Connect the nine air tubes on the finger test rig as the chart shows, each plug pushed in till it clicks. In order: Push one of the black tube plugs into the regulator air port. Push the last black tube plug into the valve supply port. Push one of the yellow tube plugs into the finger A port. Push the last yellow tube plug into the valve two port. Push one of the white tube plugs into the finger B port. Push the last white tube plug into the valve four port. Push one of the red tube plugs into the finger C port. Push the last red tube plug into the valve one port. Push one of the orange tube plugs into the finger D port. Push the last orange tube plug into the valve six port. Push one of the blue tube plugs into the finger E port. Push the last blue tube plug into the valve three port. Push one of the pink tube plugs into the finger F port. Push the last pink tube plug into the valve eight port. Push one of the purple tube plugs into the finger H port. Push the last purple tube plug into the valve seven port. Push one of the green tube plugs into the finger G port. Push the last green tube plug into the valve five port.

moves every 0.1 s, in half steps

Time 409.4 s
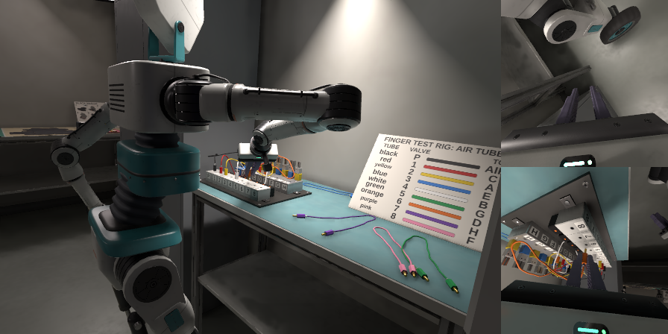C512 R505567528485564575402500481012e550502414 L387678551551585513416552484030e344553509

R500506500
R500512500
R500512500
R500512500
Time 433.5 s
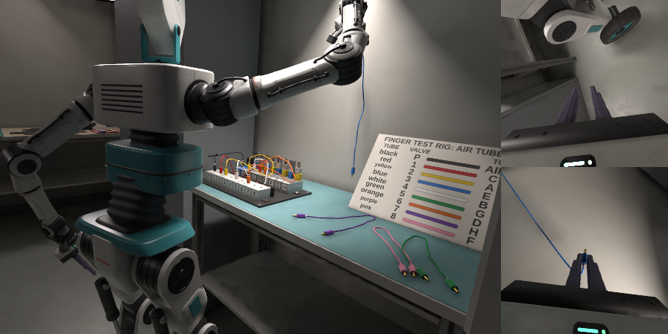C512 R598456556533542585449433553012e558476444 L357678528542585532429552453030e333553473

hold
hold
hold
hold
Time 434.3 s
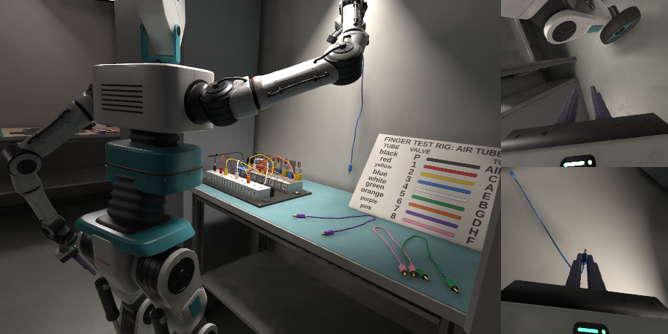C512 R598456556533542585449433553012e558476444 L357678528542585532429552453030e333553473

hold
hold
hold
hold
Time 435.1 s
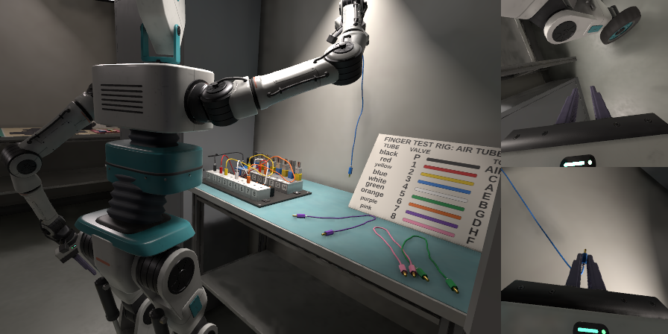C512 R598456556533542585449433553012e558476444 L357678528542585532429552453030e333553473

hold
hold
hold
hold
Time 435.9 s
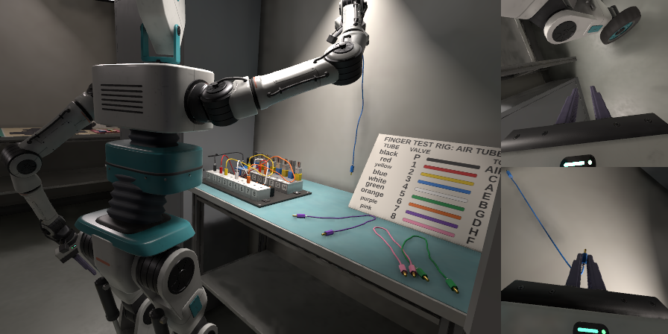C512 R598456556533542585449433553012e558476444 L357678528542585532429552453030e333553473

hold
hold
hold
hold
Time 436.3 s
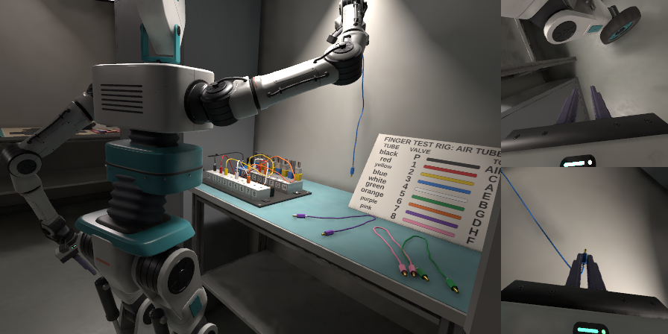C512 R598456556533542585449433553012e558476444 L357678528542585532429552453030e333553473

hold
hold
hold
hold
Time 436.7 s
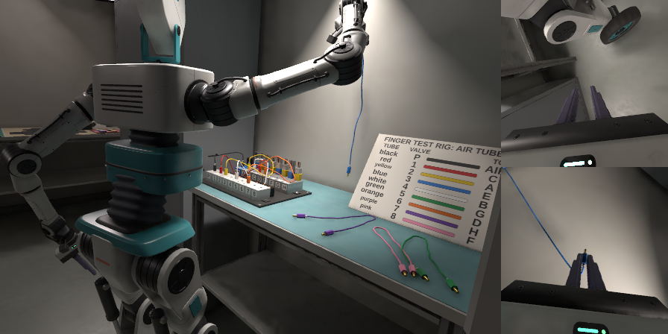C512 R598456556533542585449433553012e558476444 L357678528542585532429552453030e333553473

hold
hold
R482504468494498499500
R464506436490498497500
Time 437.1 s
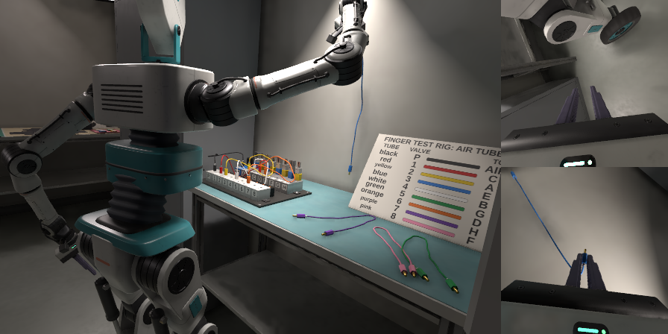C512 R596456554533543584448434554012e558476442 L357678528542585532429552453030e333553473

R459506422490500499500
R459510426490498499500
R458510430488498499500e495508454
R458510428488498499500e493506457
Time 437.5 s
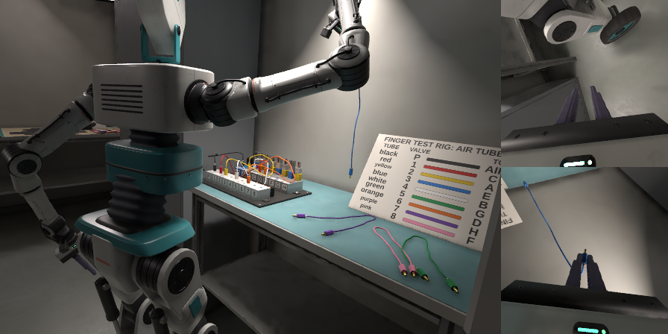C512 R587458537534548581447439559012e558479431 L357678528542585532429552453030e333553473

R457510426488498499500
R459514426488498499500
R463518422488498499500
R468522417488498497500
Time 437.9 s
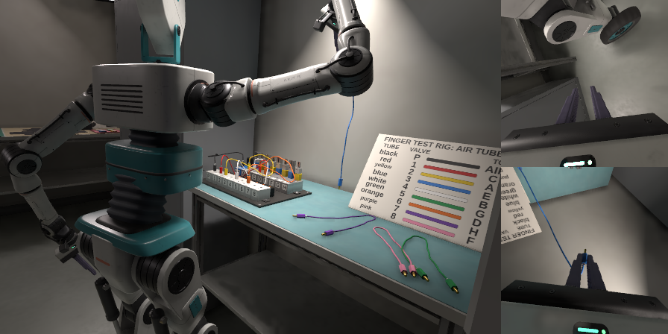C512 R579461520534554577445445563012e557483422 L357678528542585532429552453030e333553473

R474524412488498497500
R476534414488498497500
R472552435486498498500
R465570462486498498500
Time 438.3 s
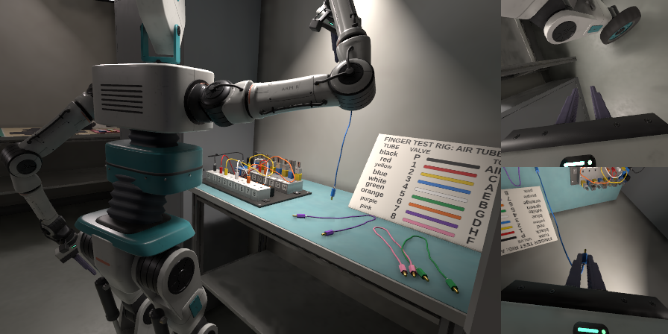C512 R573469503535559573443452567012e555491413 L357678528542585532429552453030e333553473

R459574491485498496500
R455568513487498495500
R451558528488498497500
R450550536490498497500
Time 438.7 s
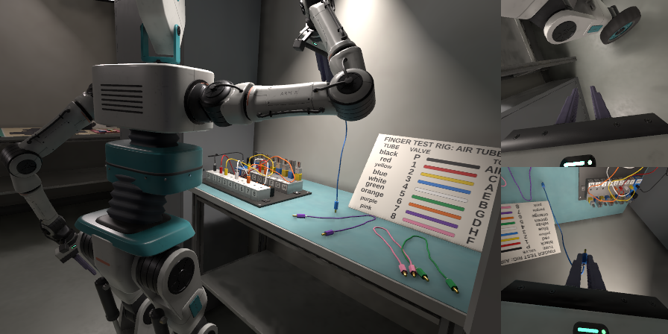C512 R563483504536565567441460570012e554495411 L357678528542585532429552453030e333553473

R448544542490498497500
R447538544490498497500e507464525
R448538542491498495500e506462532
R454542537491498495500
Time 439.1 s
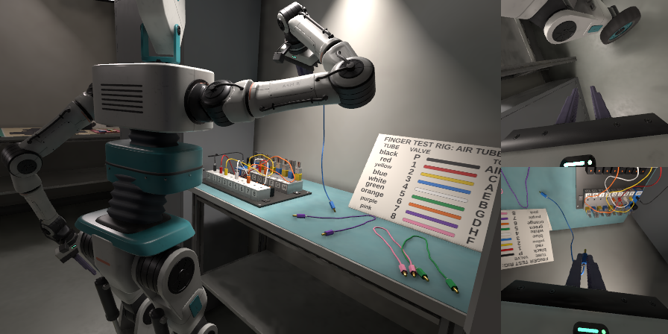C512 R551492513539568562439468573012e556488417 L357678528542585532429552453030e333553473

R465560530489498495500
R477574525489498495500
R481582526489498493500
R480584535489498493500
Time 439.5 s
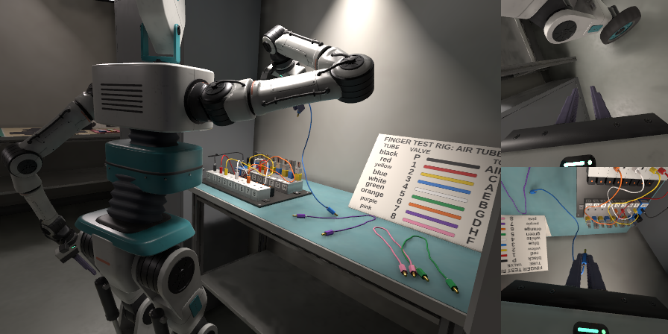C512 R545508520541571557437477574012e558486424 L357678528542585532429552453030e333553473

R473580547491498493500e509478559
R468576558491498493500
R467572566491498493500
R468572570491500493500
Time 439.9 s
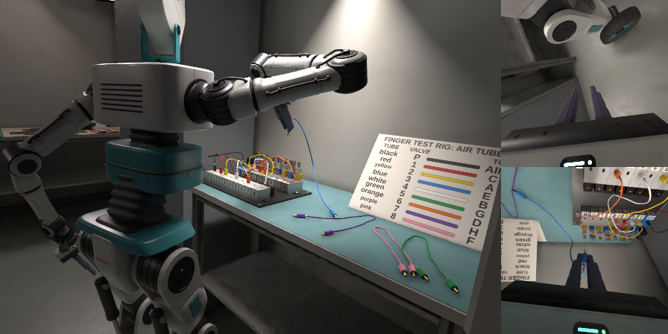C512 R539525532545573552435486575012e560481442 L357678528542585532429552453030e333553473

R470572568491500493500
R474574567493498493500e482500609
R479580563493498493500e481510597
R486584554493498493500e480522587
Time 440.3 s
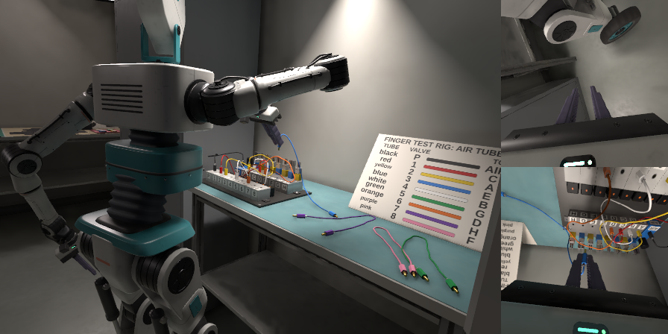C512 R533543547549574547435495576012e556481467 L357678528542585532429552453030e333553473

R491586543495498494500e484534570
R496588535498500496500e488540556
R501582526e492544539
R504568522e493536527
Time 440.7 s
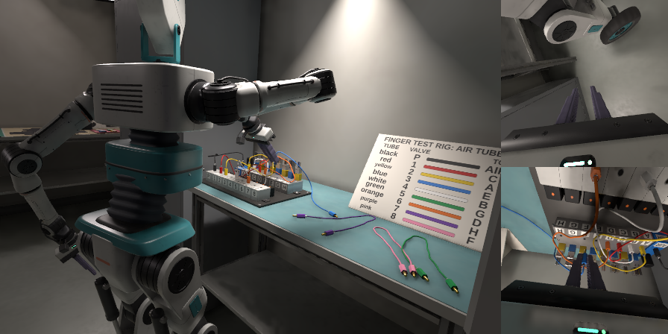C512 R531562555551573545435500576012e553489481 L357678528542585532429552453030e333553473

R503538512500498500500e499520510
R500510504
R500500500
hold
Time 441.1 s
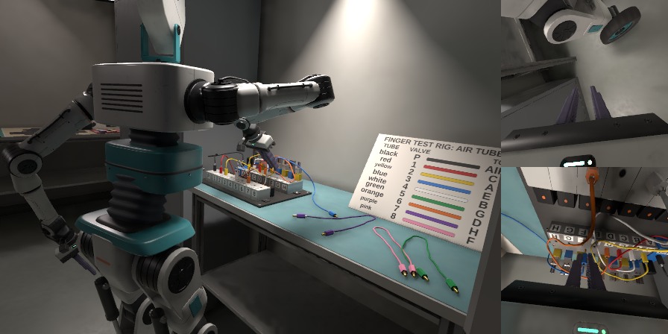C512 R531567556551573545434500575012e552492482 L357678528542585532429552453030e333553473

hold
R508498513502500498500
R515500524502500496500
R510510519
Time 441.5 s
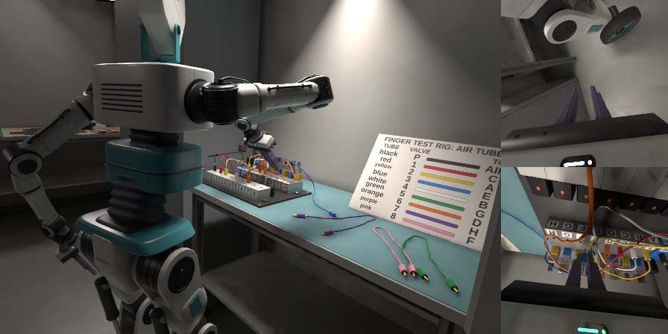C512 R533567560552572545434500575012e552492483 L357678528542585532429552453030e333553473

R501518506502500498500
R488514503
R476504505
R472500505
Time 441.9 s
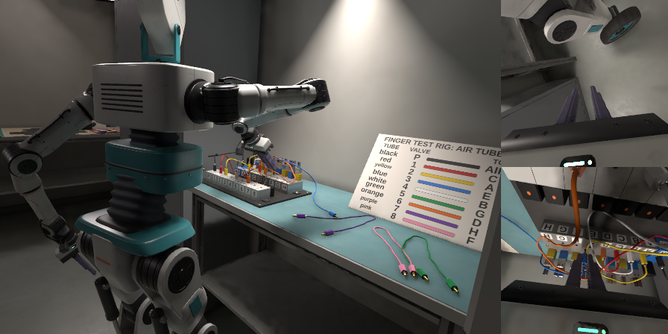C512 R530569561553571546434500575012e551494486 L357678528542585532429552453030e333553473

R474502505e484496522
hold
R496500500
R500502502
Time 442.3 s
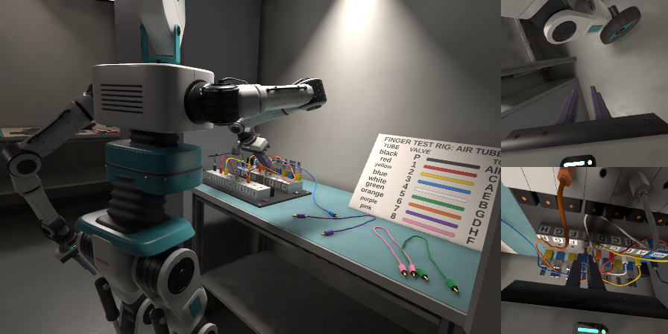C512 R528570561553571546434500575012e548494489 L357678528542585532429552453030e333553473

R502504502
R502506504
R504506504
R502506502
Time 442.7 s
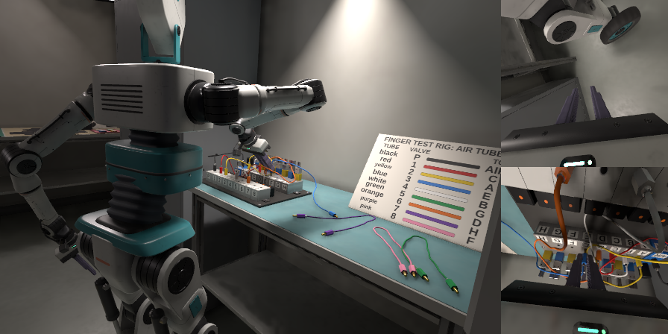C512 R528571562553571546434500575012e549495489 L357678528542585532429552453030e333553473

R500506500
R498506498
R498508498
hold
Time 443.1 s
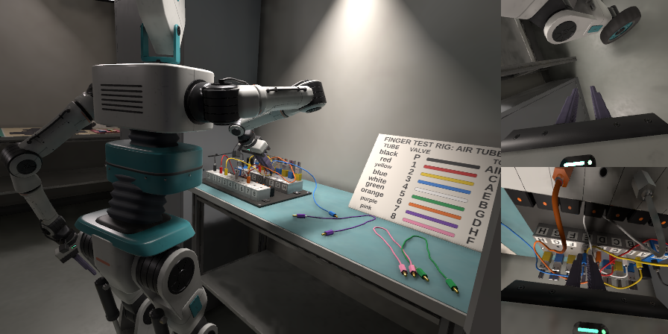C512 R528572562553571546434500575012e548495489 L357678528542585532429552453030e333553473

hold
R500504500498500502500
hold
R500506498
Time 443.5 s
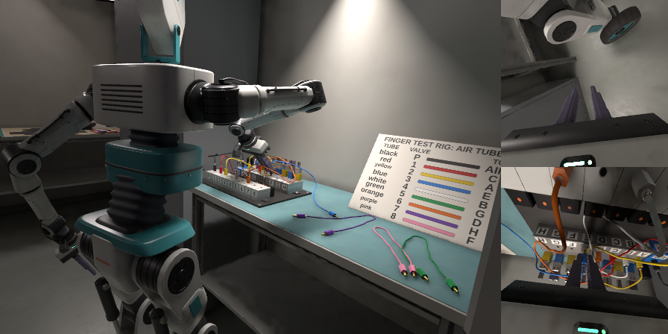C512 R528572562553571546434500575012e549495489 L357678528542585532429552453030e333553473

R500512498
R500520498
R500524500
R500526498
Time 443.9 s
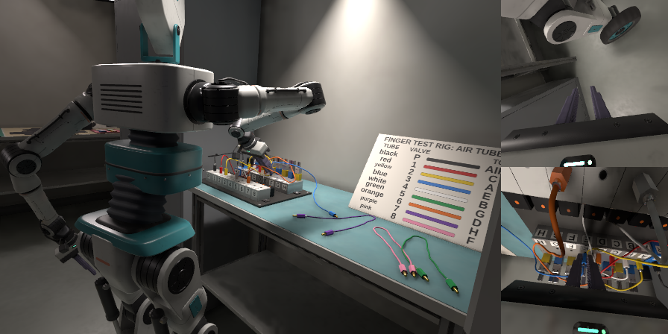C512 R528573562554570547434500575012e548497490 L357678528542585532429552453030e333553473

R500532498
R500536500
hold
hold
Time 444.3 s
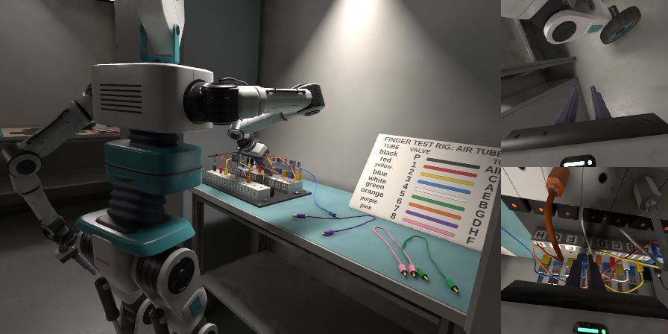C512 R528575562554569547435500576012e548498490 L357678528542585532429552453030e333553473

R500518498
R500508498
R500502498
R500496498
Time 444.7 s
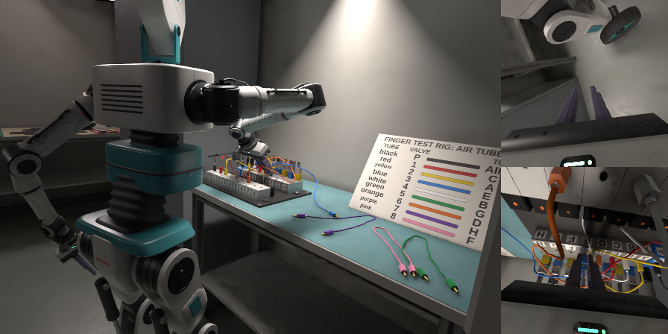C512 R528574562553571546434500575012e549498490 L357678528542585532429552453030e333553473

R498494500
Re498490502
R498496498
hold
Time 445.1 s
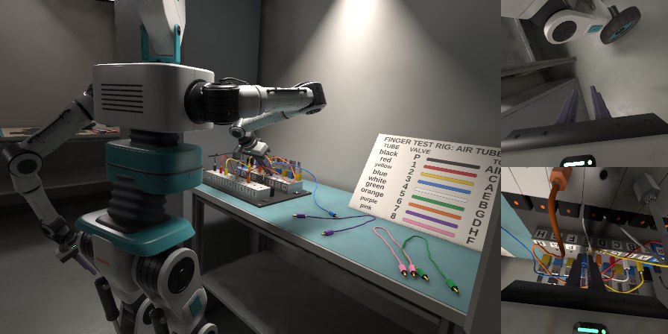C512 R528574562552572546434500575012e549497489 L357678528542585532429552453030e333553473

R498496498
R498492498
R498490498
R498490498
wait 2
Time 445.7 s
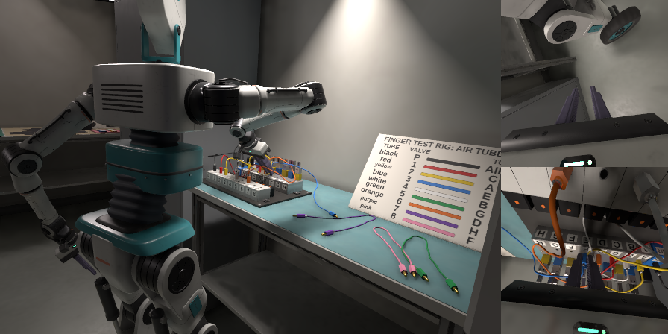C512 R528574562552572546434500575012e549496489 L357678528542585532429552453030e333553473

R498498498
R498508498
R498516498
R500522498
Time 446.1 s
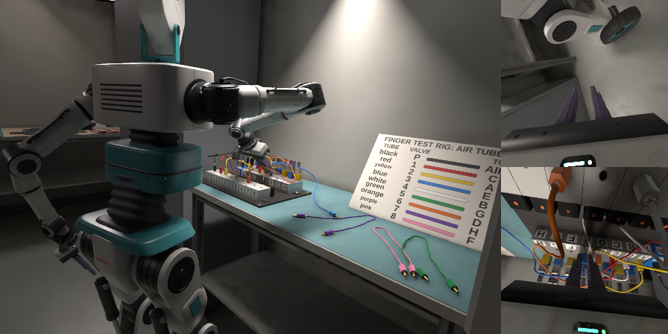C512 R528574562553570547434500575012e548497490 L357678528542585532429552453030e333553473

R500526498
R500528498
hold
hold
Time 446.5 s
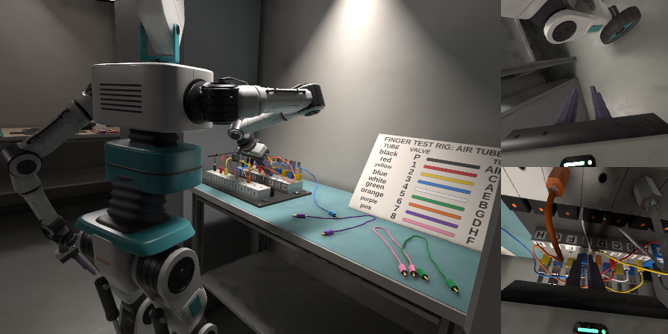C512 R528575562554569547434500576012e548498490 L357678528542585532429552453030e333553473

hold
R500518498
R500508498
R500500498e502488496
R500496498
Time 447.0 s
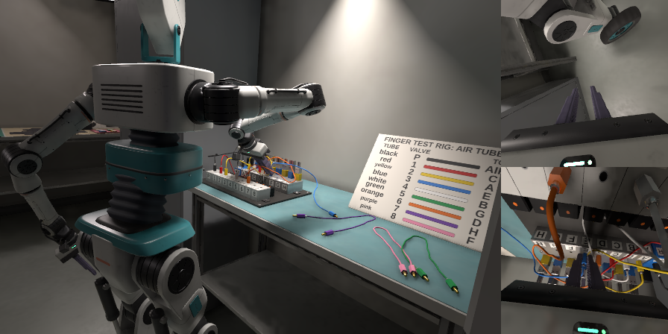C512 R528574562553571546434500575012e548497490 L357678528542585532429552453030e333553473

R498494498
hold
hold
R498494498500500500510
hold
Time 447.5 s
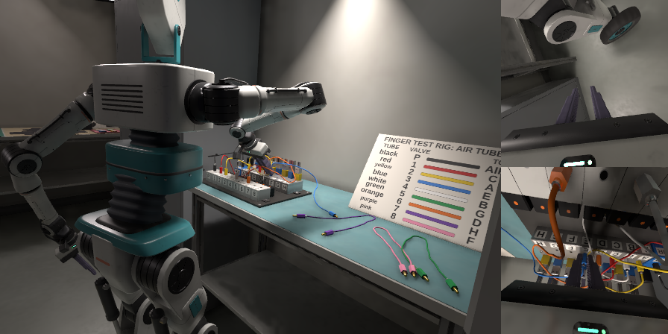C512 R528574562552572546434500575012e549497489 L357678528542585532429552453030e333553473

hold
hold
R493488495
R480462484
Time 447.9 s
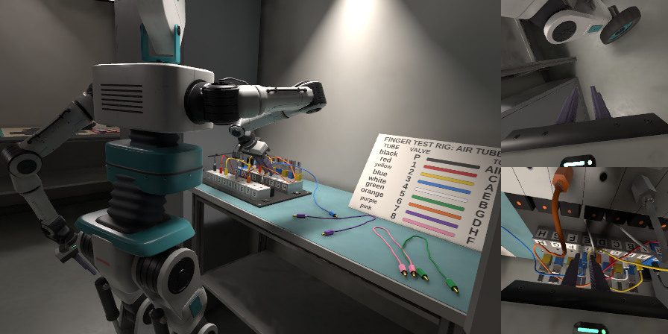C512 R527573561552572546434500575022e549496489 L357678528542585532429552453030e333553473

R473436477500500498503
R475418479e497452492
R490412483497498494520e495444489
R513414486492492487500e501446476
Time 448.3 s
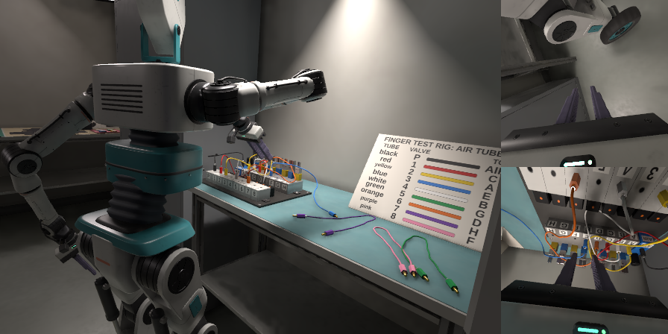C512 R523556556553571546433502574045e548486487 L357678528542585532429552453030e333553473

R535434488490486479505e507458469
R551468490487484475500e509476471
R560492493485482472500e511488473
R562500493483482472500e511492473
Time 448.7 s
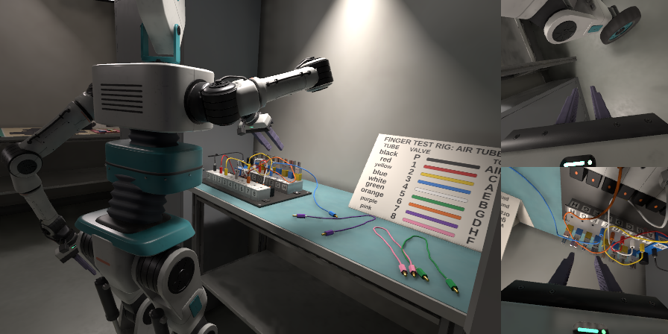C512 R533547554560565547427521564050e550480480 L357678528542585532429552453030e333553473

R563500491481482474500e512492468
R563500489477482478500
R561504487474482483500
R559506485470482487500
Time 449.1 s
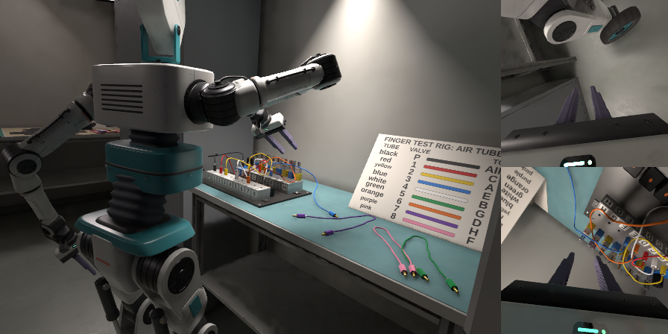C512 R547547552564562545424544548050e553478472 L357678528542585532429552453030e333553473

R554506484469482491500
R548504480467482496500e506486463
R544506479466484500500
R538506480466484504500
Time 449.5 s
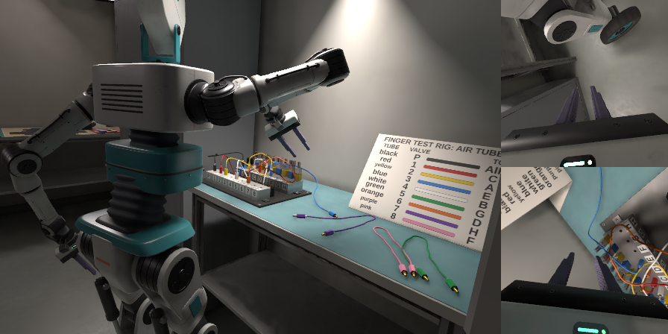C512 R558549548561570537421556524050e556476464 L357678528542585532429552453030e333553473

R534508480466484506500
R530506478467484508500
R526506477469482510500
R524506477469482512500
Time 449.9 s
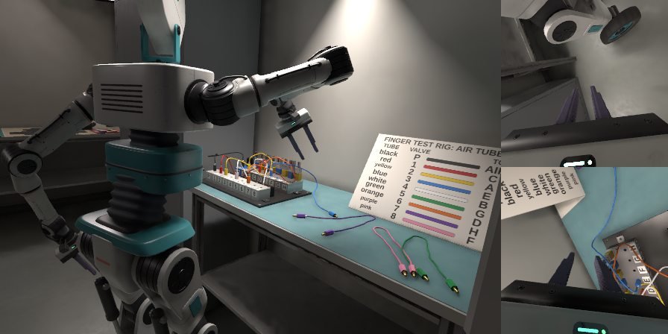C512 R565550543552582525416554499050e557476459 L357678528542585532429552453030e333553473

R521506475467484512500
R519506474467484514500
R517508474469484514500
R517508472469484514500
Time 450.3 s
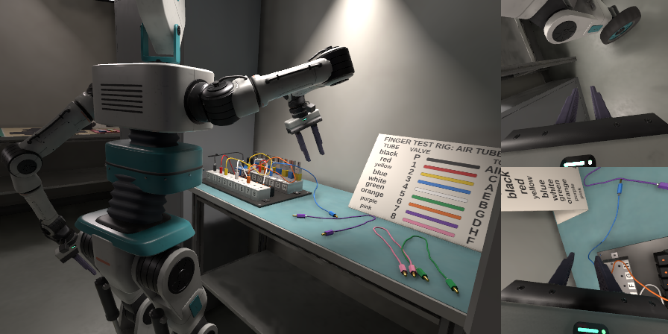C512 R569552537541591510412542477050e557476459 L357678528542585532429552453030e333553473

R515508472469482514500e495496513
R513510470469482514500
R512510468469484514500
R512510464470484516500
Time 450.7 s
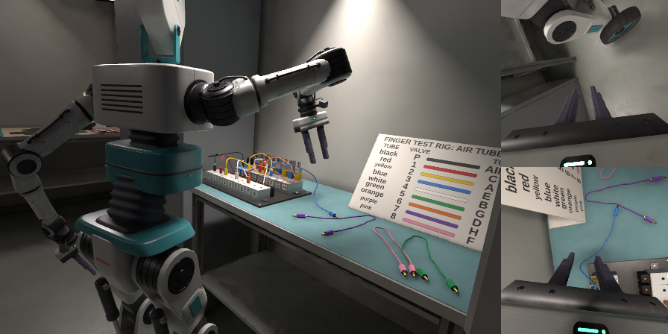C512 R572554531530595492413524457050e556477462 L357678528542585532429552453030e333553473

R510510461472484517500
R509510457472486519500
R508514447470488518500
R508516433468490518500
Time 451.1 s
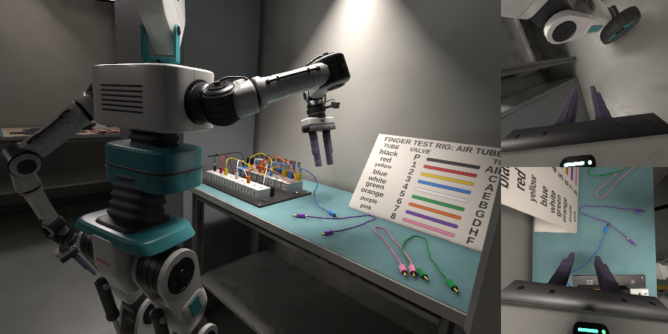C512 R574556521519595473417501445050e556479465 L357678528542585532429552453030e333553473

R508518414469492510500e505504489
R508520398469496495500
R508518396472498483500
R505516407475502475500
